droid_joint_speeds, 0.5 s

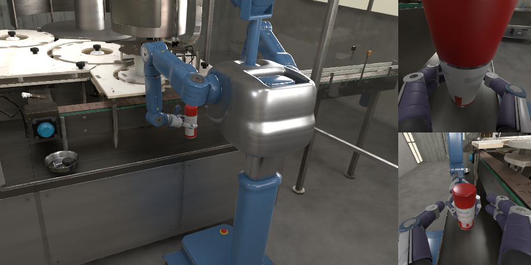R joints 124 4 114 83 -70 -80, 460 -19 226, 0 95 -31, 100 0 0, 77, tips 0 -47 146, 12 48 147, -12 48 147. L joints 108 8 110 93 -68 -94, 458 43 120, 16 -93 -34, -99 -17 0, 56, tips 0 36 144, 12 -36 146, -12 -38 146. Torso joints 745. Camera -998 793 905, 78 -43 -46, -45 -89 7

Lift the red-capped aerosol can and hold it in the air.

[-0.12, -0.45, -0.10, 0.43, -0.16, -0.02, 0.39, 0.000, -0.006, 0.000, 0.000, 0.001, 0.000, 0.000, 0.001, 0.000, 0.00, -0.01, 0.00, 0.01, 0.00, 0.00, 0.68, 0.000, 0.000, 0.000, 0.000, 0.000, 0.000, 0.000, 0.000, 0.000, 0.000]
